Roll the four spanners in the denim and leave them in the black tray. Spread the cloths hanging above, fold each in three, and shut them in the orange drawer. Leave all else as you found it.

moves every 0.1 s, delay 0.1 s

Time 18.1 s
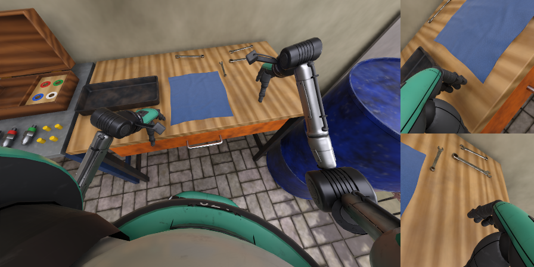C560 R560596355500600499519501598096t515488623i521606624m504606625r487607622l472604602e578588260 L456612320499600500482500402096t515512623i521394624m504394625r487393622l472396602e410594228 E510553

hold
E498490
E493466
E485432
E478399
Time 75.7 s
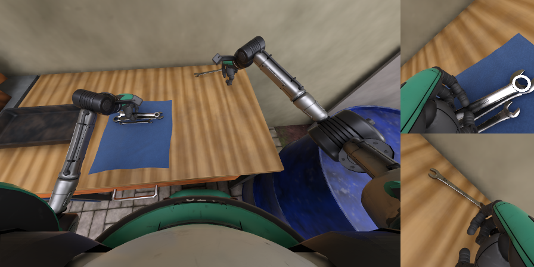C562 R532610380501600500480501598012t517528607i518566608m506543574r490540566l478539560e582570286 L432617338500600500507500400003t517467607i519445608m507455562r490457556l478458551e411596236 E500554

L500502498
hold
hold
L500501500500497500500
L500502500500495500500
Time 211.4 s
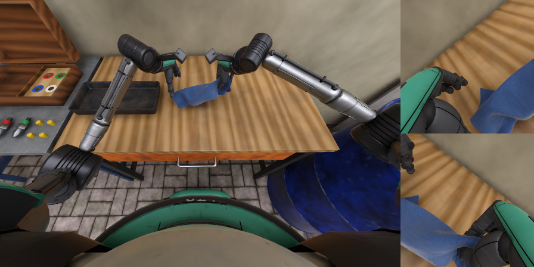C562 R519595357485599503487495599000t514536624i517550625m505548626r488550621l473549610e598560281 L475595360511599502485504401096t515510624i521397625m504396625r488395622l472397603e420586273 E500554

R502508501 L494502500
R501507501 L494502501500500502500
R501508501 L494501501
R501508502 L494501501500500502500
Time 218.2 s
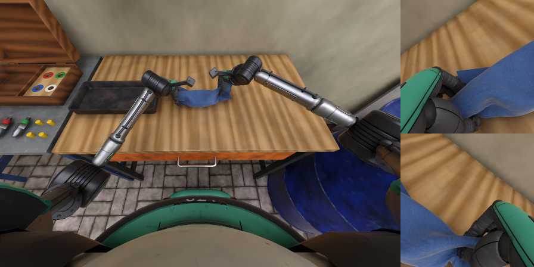C562 R523613366486599502487496599000t514536624i517550625m505548626r488550621l473549610e595565281 L474618360510599504506503400037t516467624i520419628m504411625r487404622l472404607e424593265 E500554

Lt499508500i500502498m500507500r500506500l500505502
Lt498526504i501489500m500494501r500507500l500506502
Lt498529504i501487500m500491501r500506500l500505501
Lm500493501
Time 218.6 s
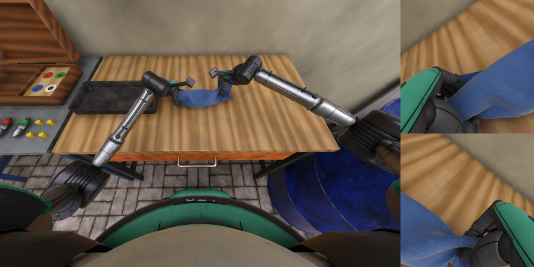C562 R523613366486599502487496599000t514536624i517550625m505548626r488550621l473549610e595565281 L474618359510599504506503400041t515477624i521422625m504420625r487413622l472411609e424593265 E500554

Lt500512500i500496500l500501500
Lt500507500
Lt500506500m500501500
Lt500496500i500505500m500505500r500505500l500505500
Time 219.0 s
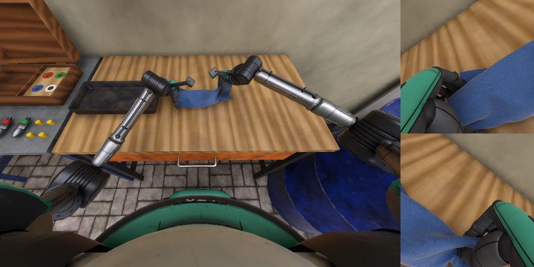C562 R523614366486599502487496599000t514536624i517550625m505548626r488550621l473549610e595565281 L474618359510599504506503400061t515492624i521416625m504415626r487415622l472413609e424593265 E500554

L501501500
Lm500504500
L500502500t500499500i500501500m500501500r500503500l500502500
Lt501490499i500505499m500503499r500506500l500505500
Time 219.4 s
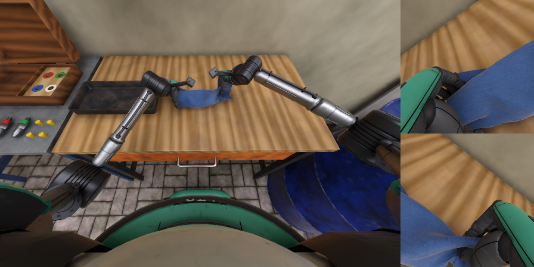C562 R523613366486599502487496599000t514536624i517550625m505548626r488550621l473549610e595565281 L474618360510599504506503400054t515489624i521421625m504419626r487419622l472418609e424593265 E500554

Lt501482498i500509499m500505499l500505500
L500501500t502471494i499514498m500509498r500505500l500504500
Lt502470492i499516497m500511498r500505500l500505500
Lt502477492i500515496m500511498r500507500l500507500
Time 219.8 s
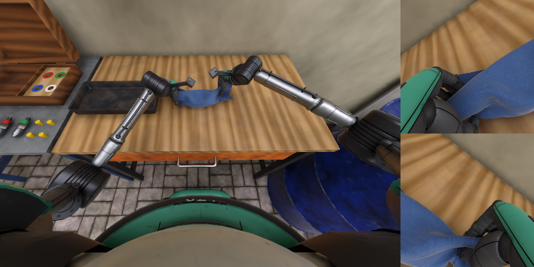C562 R523614366486599502487496599000t514536624i517550625m505548626r488550621l473549610e595565281 L474618359510599504506503400022t516466621i520433624m504427624r487426622l472424609e424593265 E500554

L500500500t501487496i500511498m500510499r500508500l500509500
L500501500t500497500i500507499m500506500r500508500l500508500
L500502500t500503503i500505500m500503501r500507500l500507500
Lt500506503i500504500r500506500l500506500
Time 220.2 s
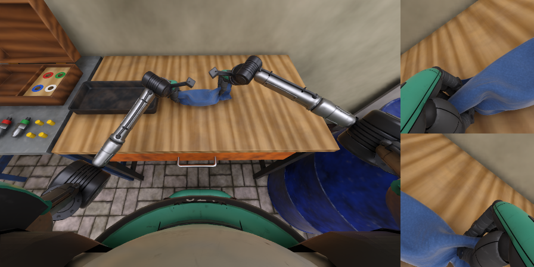C562 R523613366486599502487496599000t514536624i517550625m505548626r488550621l473549610e595565281 L474618360510599504506503400002t516455618i521439623m504438623r487436622l472434609e424593265 E500554

Lt500507503i500502500m500500501r500505500
Lm500501501r500504500l500503500
Lt500505502i500500501m500500501
Lt500496499i500503500m500502500
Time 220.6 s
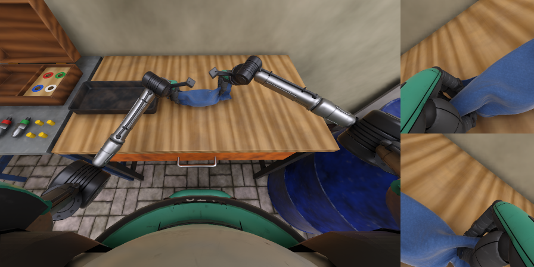C562 R523614366486599502487496599000t514536624i517550625m505548626r488550621l473549610e595565281 L474618360510599504506504400008t516463622i521441624m504439624r487441622l472440609e424593265 E500554

Lt501485495i500509498m500505499r500501500l500501500
Lt503476490i499514495m500508498r500502500l500502500
L500502499t503478490i499514495m500507498r500503500
Lt503479490i499516494m500505498l501503500
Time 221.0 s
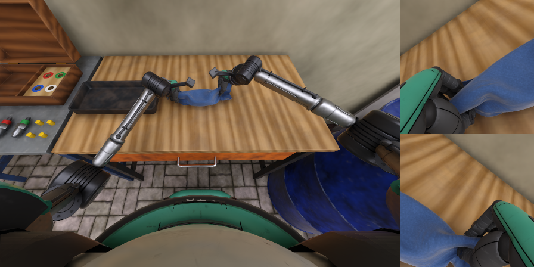C562 R523614366486599502487496599000t514536624i517550625m505548626r488550621l473549610e595565281 L474618360510599504506504400000t515457621i521442624m504445623r487443622l472441609e424593265 E500554

Lt504479490i499517494m500504499r500503500l501503500
Lt504478489i499518493m501505499l500503500
Li500519493r500503500l500503500
Lt504477488m501505498
